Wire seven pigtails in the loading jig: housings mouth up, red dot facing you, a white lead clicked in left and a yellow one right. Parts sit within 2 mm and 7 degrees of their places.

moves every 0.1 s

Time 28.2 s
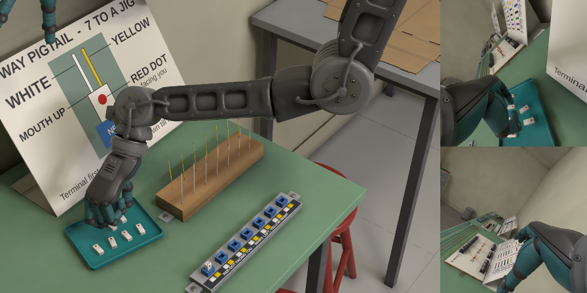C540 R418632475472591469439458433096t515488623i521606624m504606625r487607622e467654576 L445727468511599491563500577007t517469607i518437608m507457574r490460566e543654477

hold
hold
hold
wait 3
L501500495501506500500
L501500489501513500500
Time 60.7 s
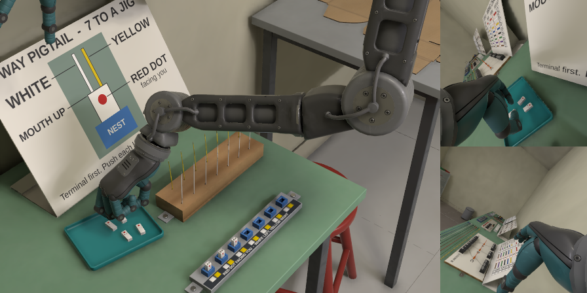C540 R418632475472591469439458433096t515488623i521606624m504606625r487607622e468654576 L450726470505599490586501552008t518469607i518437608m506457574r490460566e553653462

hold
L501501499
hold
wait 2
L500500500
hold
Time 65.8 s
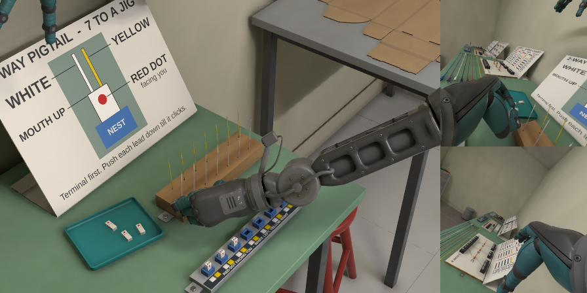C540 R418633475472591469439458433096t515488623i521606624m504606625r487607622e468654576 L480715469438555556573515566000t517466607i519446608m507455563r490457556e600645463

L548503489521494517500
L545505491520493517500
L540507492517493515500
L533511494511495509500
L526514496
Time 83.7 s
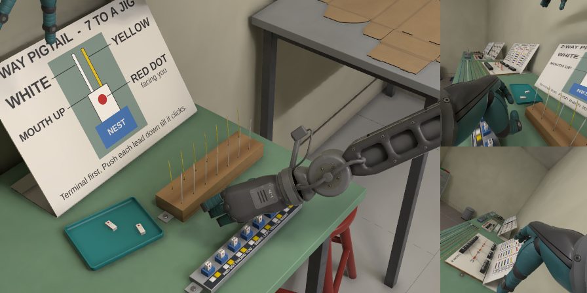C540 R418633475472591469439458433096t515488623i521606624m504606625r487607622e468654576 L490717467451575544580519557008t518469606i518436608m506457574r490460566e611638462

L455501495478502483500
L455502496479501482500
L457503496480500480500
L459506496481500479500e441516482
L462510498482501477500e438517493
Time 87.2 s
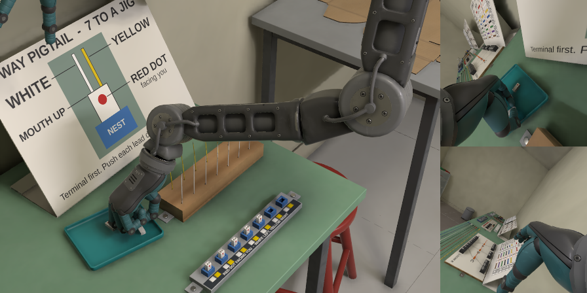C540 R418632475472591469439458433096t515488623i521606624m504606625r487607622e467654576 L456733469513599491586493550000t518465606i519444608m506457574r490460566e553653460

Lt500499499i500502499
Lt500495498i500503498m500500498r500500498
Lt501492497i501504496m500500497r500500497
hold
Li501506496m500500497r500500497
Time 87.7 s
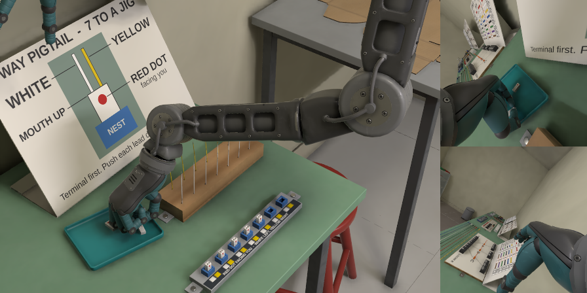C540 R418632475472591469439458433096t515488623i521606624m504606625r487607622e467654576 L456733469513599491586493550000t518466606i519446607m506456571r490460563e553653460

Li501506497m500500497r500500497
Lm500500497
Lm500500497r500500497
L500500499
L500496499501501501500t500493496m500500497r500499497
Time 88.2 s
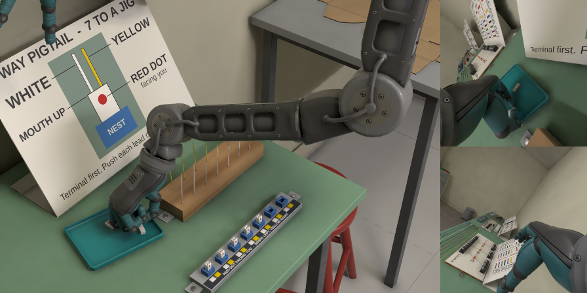C540 R418632475472591469439458433096t515488623i521606624m504606625r487607622e467654576 L456733469513599491586493550000t518466607i519446607m506456567r490460559e553653460

L501490499502501503500
L502483499506500509500i501505498m500500497
L503479499511499516500m500499498r500499499e531495484
L506476498514499520500
L511474497516499522500
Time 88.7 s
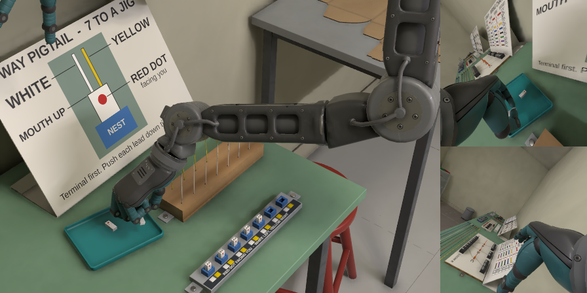C540 R418632475472591469439458433096t515488623i521606624m504606625r487607622e467654576 L456725468495600504587503549000t518466607i519446608m506456563r490458557e564651454

L521477500517500522500t501493496m500499499r500499499
L532483502519499522500
L541491503520499520500
L545497504521498519500
L547500504522497518500t500496499i500503498
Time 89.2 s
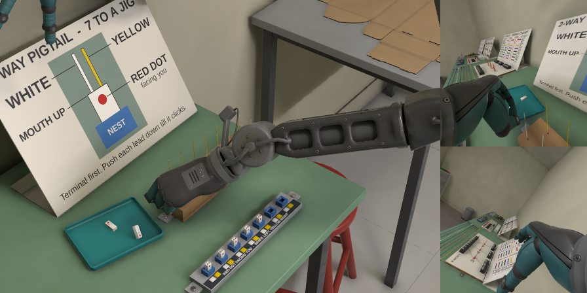C540 R418632475472591469439458433096t515488623i521606624m504606625r487607622e468654576 L471716470461585535583516554000t518461604i520449606m506455562r490457556e592645452

L547502505522496517500t499499502i499500501m500502512r500503510
L532502504515497511500t499498502
Lt500497502r500502509
Lt500496500i500501500
L499501499t500498499i500503499m500499500r500499500
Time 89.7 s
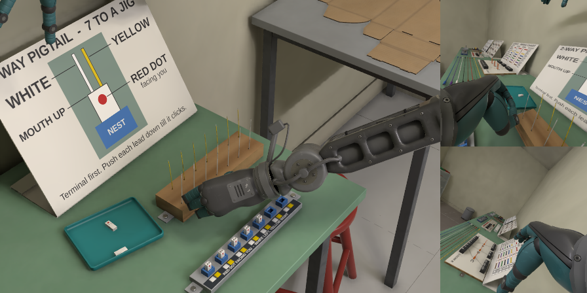C540 R418632475472591469439458433096t515488623i521606624m504606625r487607622e468654576 L483716472447569550578516560000t517459607i519447608m506457574r490460566e604642461

Li501504498m500500498r500499498
Lm500500497r500500497
Lm500500497r500500497
L497499497498499499500i500502499
L490497489493498496500t501501499i500498499m499500500r500499500
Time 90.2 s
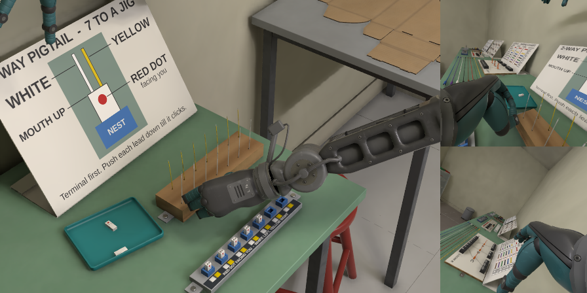C540 R418633475472591469439458433096t515488623i521606624m504606625r487607622e468654576 L483716472448569549578516560000t517460606i519449608m506457570r490459562e604642461

L480495480487496492500t501506500i499492500m500500502r500500503
L471494472482493488500t500509500i498489500r500501504
L463494472480491485500m500500502r500501503
L454498480481490483500i499495500m500500502
L448502491484490481500e439525509
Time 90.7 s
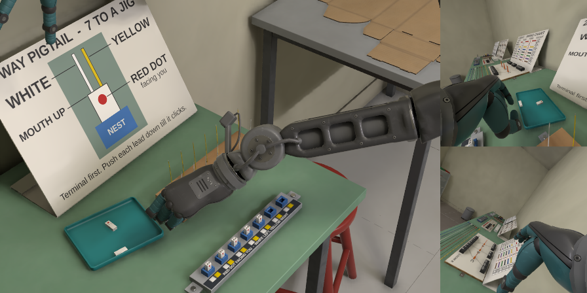C540 R418633475472591469439458433096t515488623i521606624m504606625r487607622e468654576 L468715459460589520574519565007t517469606i518438608m506457573r490460566e591648460

L448508508487491479500e429524519
L453513518488492476500e424518525
L464520520488494475500
L474522515489495475500
L485520509491497479500
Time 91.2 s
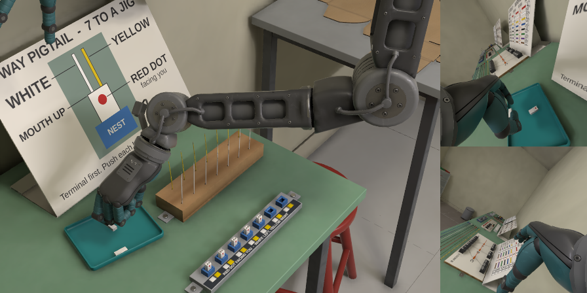C540 R418632475471591469439458433096t515488623i521606624m504606625r487607622e468654576 L448723465497600496570505571007t517469606i518437608m506457574r490460566e556656472

L491514505494498485500
hold
L500502500
L501501500500500500500
hold
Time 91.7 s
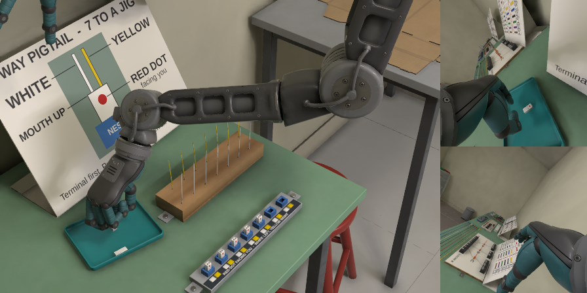C540 R418633475472591469439458433096t515488623i521606624m504606625r487607622e468654576 L446726466510599490569500572007t517469606i518437608m506457574r490460566e546655475

hold
hold
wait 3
L495504506
L489509511500499500500
L486511514e480496503
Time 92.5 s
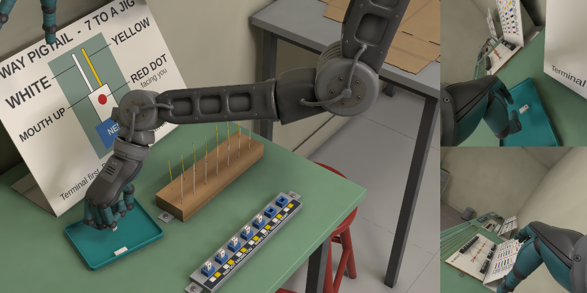C540 R418633475472591469439458433096t515488623i521606624m504606625r487607622e468654576 L444728468510599491569500573007t517469606i518437608m506457574r490460566e543654477

L489511510e481495496
L495510504e486495493
L498509502e491496495
L499506501e496498497
hold
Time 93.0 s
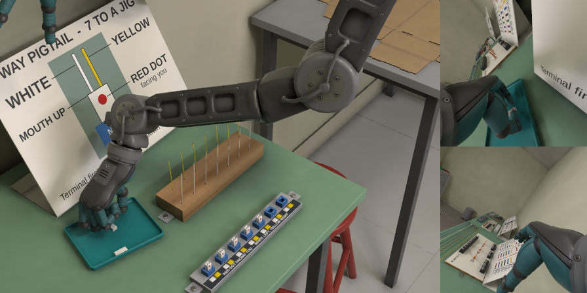C540 R418632475472591469439458433096t515488623i521606624m504606625r487607622e468654576 L441733471510599490568500573007t517469606i518437608m506457574r490460566e537652475

L500500500
hold
hold
Lt500495500i500505500
Le498499496
hold
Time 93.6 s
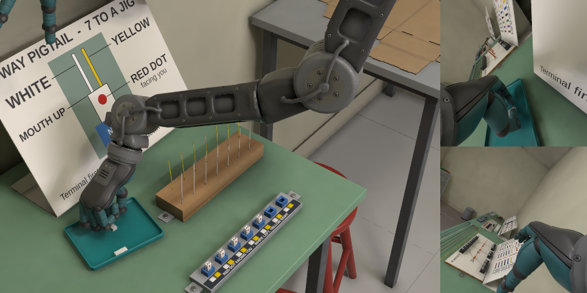C540 R418632475472591469439458433096t515488623i521606624m504606625r487607622e468654576 L441733471510599490568500573001t517465606i518441608m506457574r490460566e537652475

Li500505500
Lt500499500i500505500
Lt500504500
Lt500502499i500501499
Lt501498498i501502498m500500499r500500499
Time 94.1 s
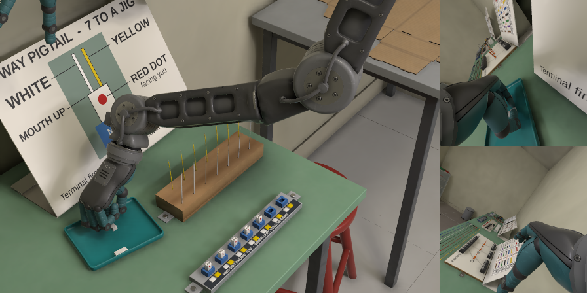C540 R418633475472591469439458433096t515488623i521606624m504606625r487607622e468654576 L441733471510599490568500573001t517467606i519445608m506457574r490460566e537652474

Lt501494498i501505497m500500497r500500497
Lt501493498
Lt500497501i500503501m500500502r500500501
Lt500498502
hold
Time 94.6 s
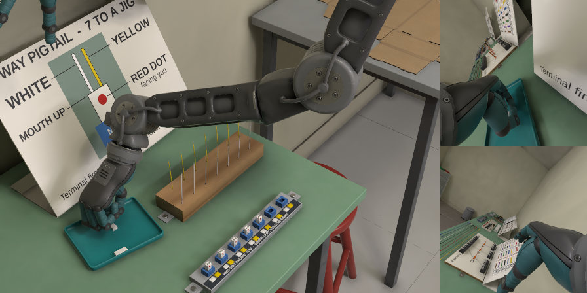C540 R418632475472591469439458433096t515488623i521606624m504606625r487607622e468654576 L441733471510599490568500573000t518461606i519449607m506457574r490460566e537652474

Lt500496501
Lt499500500
Lt500498498i500503498m500500499r500500499
Lt501496497i501506497m500500497r500500497
Lt501494497i501506497m500500498
Lt501498498i501501498r500500499
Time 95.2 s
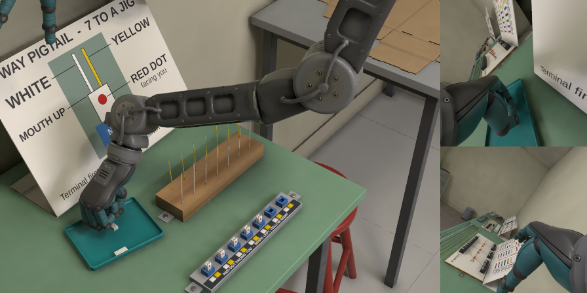C540 R418633475472591469439458433096t515488623i521606624m504606625r487607622e468654576 L441733471510599490568500573000t517460606i519450607m507457572r490460563e537652474

Lt500504501i499493500m500500501r500500501
Lt500508501i498488501m500500502r500500503
Lt500509502i498489501
Lt500508502
Lt500506501
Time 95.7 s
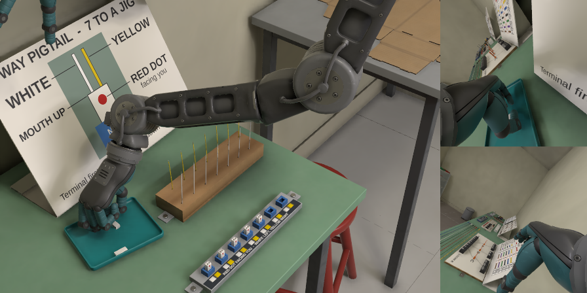C540 R418632475472591469439458433096t515488623i521606624m504606625r487607622e468654576 L441733471510599490568500573006t517468606i518437608m507457574r490460566e537652474

hold
Lt500503500
hold
hold
hold
Lt501500500
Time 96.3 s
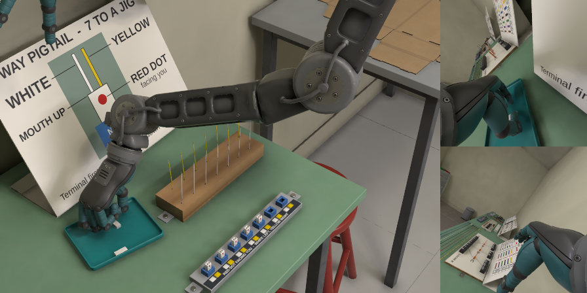C540 R418632475472591469439458433096t515488623i521606624m504606625r487607622e468654576 L441733471510599490568500573009t517471606i518437608m507457574r490460566e537652474

Lt500499500
hold
hold
Lt500499501
hold
hold
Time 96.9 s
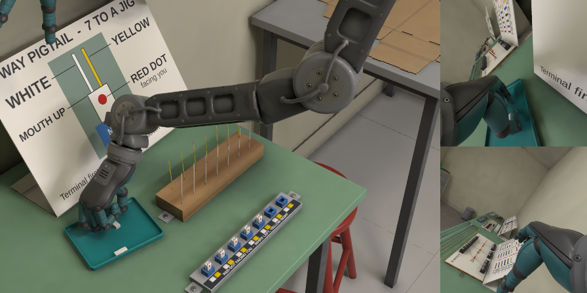C540 R418632475472591469439458433096t515488623i521606624m504606625r487607622e468654576 L441733471510599490568500573007t517469606i518437608m507457574r490460566e537652474

L500501500t500495500i500505500
hold
Li501505500
L500501500i500505500
Lt500499500i500505500
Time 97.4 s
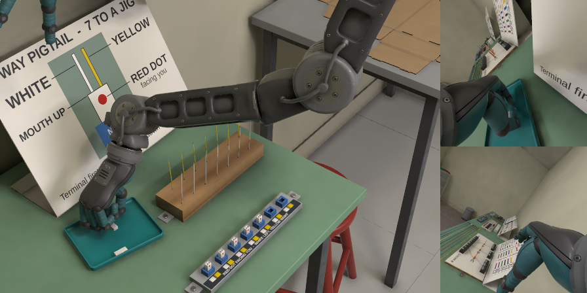C540 R418632475472591469439458433096t515488623i521606624m504606625r487607622e468654576 L441733471510599490568500573000t517464606i518443608m507457574r490460566e537652474

Lt500504501i500505500
Lt500503501i500503500
Lt501499500i501502499m500500499r500500499
Lt501495498i501504497m500500497r500500497
Lt501494498i501505497
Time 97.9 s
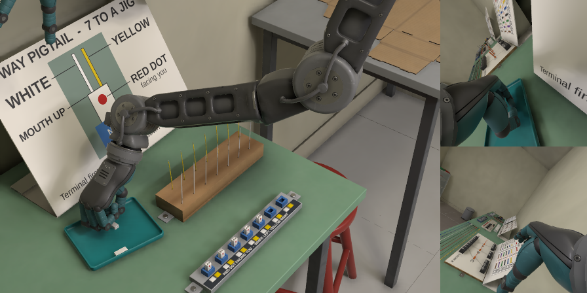C540 R418632475472591469439458433096t515488623i521606624m504606625r487607622e468654576 L441733471510599490568500573000t518462605i520448607m507457572r490460564e537652474

Lm500500497r500500497
Lt500496499i500504498m500500497r500500497
Lt500496499i501504498m500500497r500500497
Lm500500497r500500497
Lt501495498i501504498m500500497r500500497
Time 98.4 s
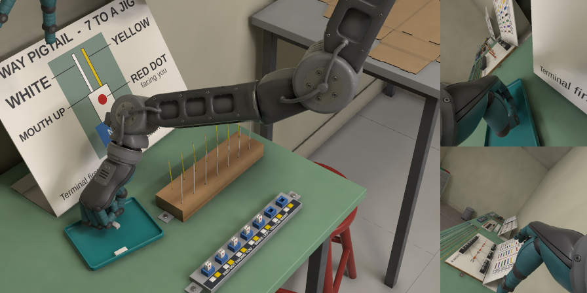C540 R418632475472591469439458433096t515488623i521606624m504606625r487607622e468654576 L441733471510599490568500573000t518461605i520450606m507457568r490460560e537652474

Lm500500497
Li500504498m500500497r500499497
L500500500t500495498m500500497
L501497500t500496498r500499499
L502489498t500499500i500499500m500500502r500500503
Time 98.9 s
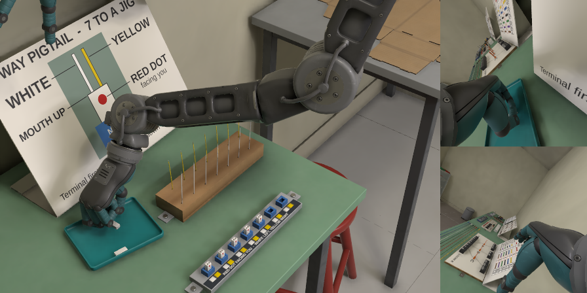C540 R418632475472591469439458433096t515488623i521606624m504606625r487607622e468654576 L441732471510599491568500573000t518461605i520450606m507457564r490459557e537652474

L506483494t500506501i499491501m499500507r500501506
L512484488t500509503i498487502m500500506
L516490486t500508502i498489501r500501506
L512496490t500505500m500500502r500500504
L504498496m500500502
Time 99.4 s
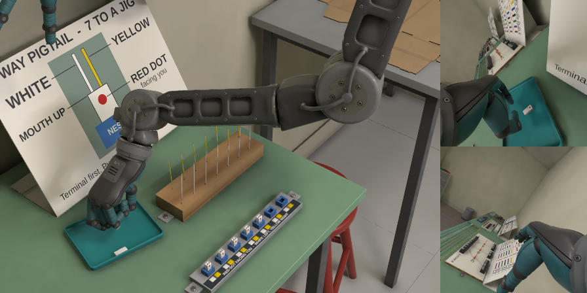C540 R418633475472591469439458433096t515488623i521606624m504606625r487607622e468654576 L447727466510599491568500573008t518469607i518437608m507457570r490460565e545653469

Lt500500499m499500504
Lm500500502
Lm500500502
Lm500499501
hold
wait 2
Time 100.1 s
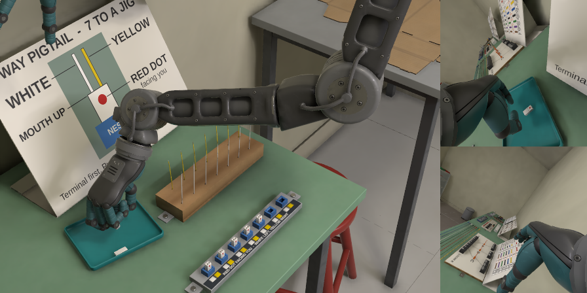C540 R418632475472591469439458433096t515488623i521606624m504606625r487607622e468654576 L446727466510599490568500573008t518469606i518436608m506456574r490460566e545653469

L495505506500497500500
L491510512500494500500
L489511515500493500500
L491511512500495500500e480495508
L495510506500497500500e484495500
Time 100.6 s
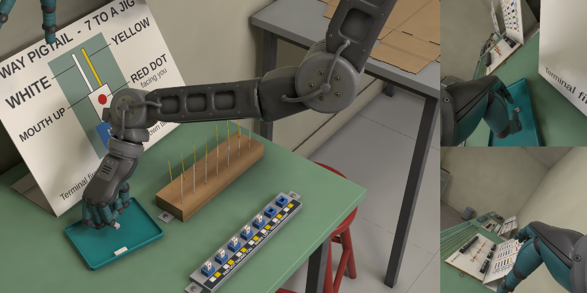C540 R418632475472591469439458433096t515488623i521606624m504606625r487607622e468654576 L443731471511599491562500579008t518469606i518436608m506456574r490460566e538652475

L498510502e489496496
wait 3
L500500500
hold
hold
Lt500495500i501505500
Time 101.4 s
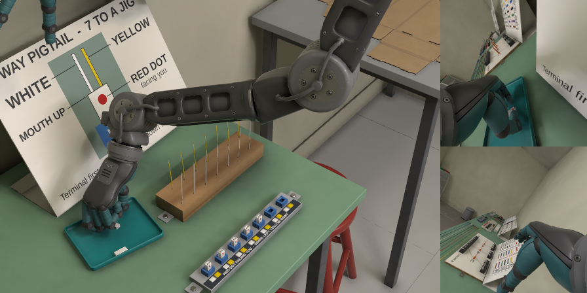C540 R418633475472591469439458433096t515488623i521606624m504606625r487607622e468654576 L442733471511599491561500579008t518469606i518436608m506456574r490460566e535651474

Le498499497
Li501505500
Li500505500
L500501500i500505500
Lt500504500i500505500
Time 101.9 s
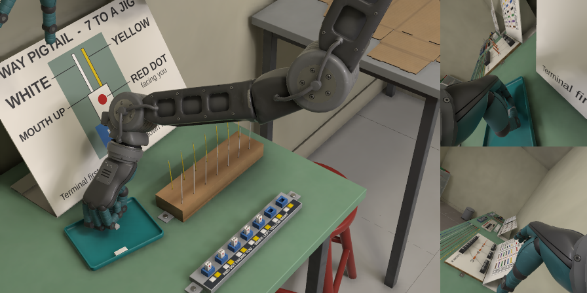C540 R418632475472591469439458433096t515488623i521606624m504606625r487607622e468654576 L442733471511599491561500579000t517465606i518444609m506456574r490460566e535651473

Lt500502500i500501499
Lt500498499i500502498m500500499r500500499
Lt501494498i501505497m500500497r500500497
Lt501493497i501506497
Lm500500497r500500497
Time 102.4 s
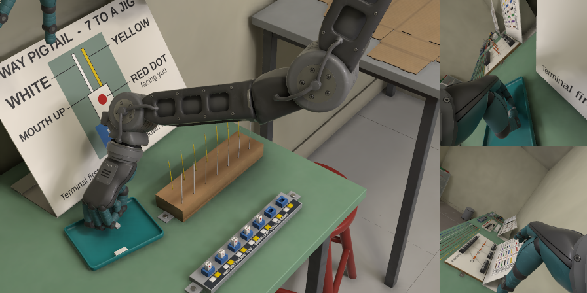C540 R418632475472591469439458433096t515488623i521606624m504606625r487607622e468654576 L442733471511599491561500579000t518465606i519445608m506456571r490460563e535651473

Lm500500497r500500497
Lm500500497
Lm500500497r500500497
hold
L500499500m500500497r500499497
L500495500501500501500
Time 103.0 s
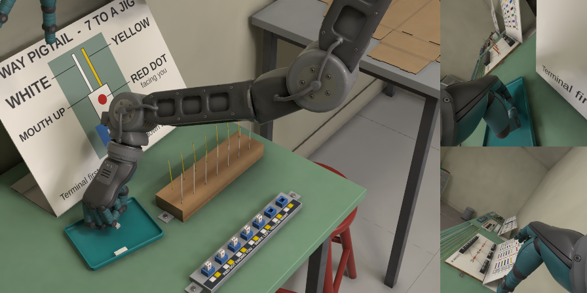C540 R418632475472591469439458433096t515488623i521606624m504606625r487607622e468654576 L442733471511599491562500579000t518465606i519445608m506456567r490459559e535651473

L501490500502500503500
L502484499505502508500m500499497r500499498
L503480498509503514500
L506475496512504520500e545505473
L509472493514504523500
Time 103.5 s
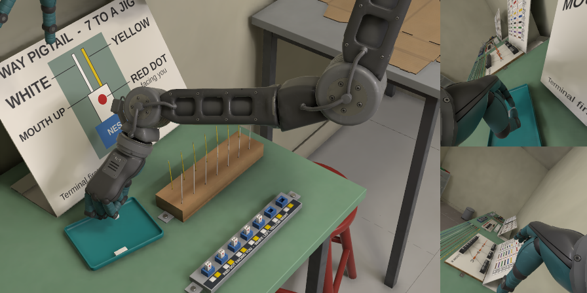C540 R418632475472591469439458433096t515488623i521606624m504606625r487607622e468654576 L443725471493600503564502577000t518465606i519445608m506455563r490458556e548653466

L519474486514505523500
L529479479513505523500
L540487474512505522500
L546493472512505521500e566481477
L551496477512505519500e563479488
